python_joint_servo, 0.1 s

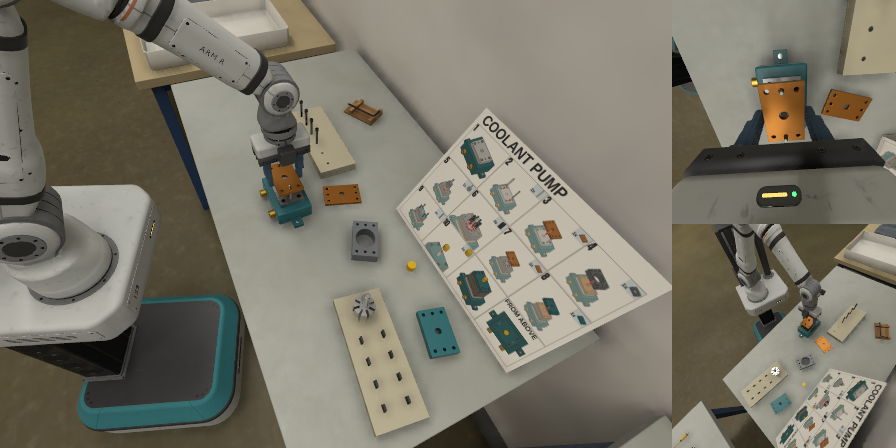R joints -23 20 116 0 44 92, 485 176 95, 1 0 -100, 94 35 1, 58. Torso joints 485. Base. Camera 526 -362 693, 9 56 -83, 100 -8 5
arm.servo_j([-0.393, 0.350, 2.022, -0.002, 0.760, 1.606])
arm.gripper.move(0.058)
torso.move(0.485)
base.move(0.000, 0.000, 0.000)

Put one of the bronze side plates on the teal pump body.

arm.servo_j([-0.391, 0.356, 2.027, -0.002, 0.747, 1.604])
arm.gripper.move(0.048)
